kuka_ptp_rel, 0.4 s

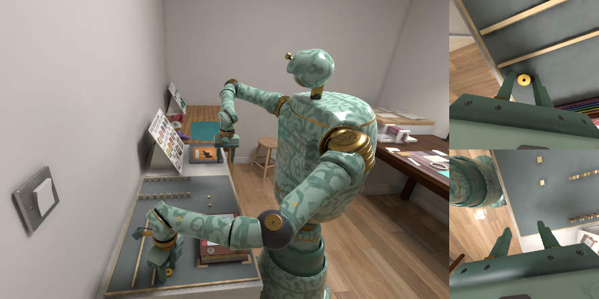R joints 113 46 -112 132 116 -89 20, 358 -173 971, 1 0 -100, 100 1 1, 54. L joints 66 30 -62 60 94 -104 26, 586 276 823, 0 0 -100, -52 -86 0, 38. Torso joints 325. Base. Camera 504 763 1462, -13 -90 -42, -99 13 5

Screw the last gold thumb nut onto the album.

L: PTP_REL {A1 0.06, A2 -0.11, A3 0.01, A4 -0.23, A5 0.06, A6 -0.06, A7 -0.10}
L: GRIP(0.0)
